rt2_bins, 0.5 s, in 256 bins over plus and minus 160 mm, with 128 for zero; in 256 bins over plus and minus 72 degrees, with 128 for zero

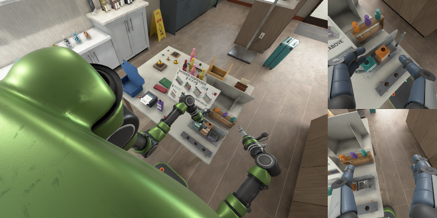R 595 -203 308, 76 -11 -64, -14 -99 0, 126, tips 0 -75 146, 12 74 147, -12 74 147. L 555 55 242, 51 -47 -72, -69 -73 -2, 75, tips 0 47 145, 12 -45 147, -12 -45 147. Base. Camera 85 45 1008, 39 33 -86, 65 -76 0

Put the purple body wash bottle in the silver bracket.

0 128 128 128 128 128 128 0 128 128 128 128 128 128 128 128 128 103 219 120 128 127 152 102 128 128 128 128 128 128 128 128 128 128 128 128
